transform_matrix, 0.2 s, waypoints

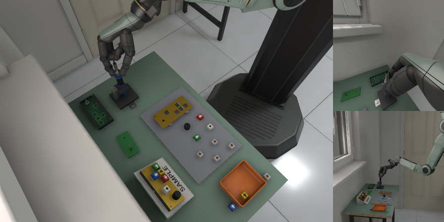R 556 -446 937, 51 23 -83, 42 -91 1, 1, tips 18 41 148, 22 70 150, 8 52 86, -13 48 75. Camera 858 -97 1492, -41 -25 -88, -50 87 -2
matrix: 0.753 0.420 0.506 0.556 0.353 -0.907 0.228 -0.446 0.555 0.007 -0.832 0.937; gripper: 0.001; thumb: 0.018 0.041 0.148; index: 0.022 0.070 0.150; middle: 0.008 0.052 0.086; ring: -0.013 0.048 0.075

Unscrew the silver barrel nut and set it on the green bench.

matrix: 0.732 0.459 0.503 0.556 0.386 -0.888 0.249 -0.447 0.561 0.012 -0.828 0.937; gripper: 0.000; thumb: 0.023 0.073 0.135; index: 0.027 0.040 0.136; middle: 0.008 0.052 0.083; ring: -0.013 0.048 0.072
